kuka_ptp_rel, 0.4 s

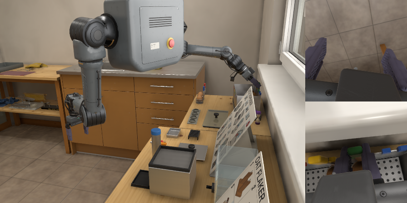R joints 52 45 124 87 39 -10 -64, -186 -794 175, -62 -36 -70, -49 87 -1, 21. L joints 6 -2 -19 83 3 -90 16, 450 111 -13, 0 0 -100, 0 -100 0, 94. Torso joints 478. Base. Camera -783 802 613, 65 -69 -31, -74 -68 -4

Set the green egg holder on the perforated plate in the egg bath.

R: PTP_REL {A1 -0.40, A2 -0.28, A3 0.67, A4 -0.51, A5 -0.60, A6 0.63, A7 0.57}
R: GRIP(12.9)
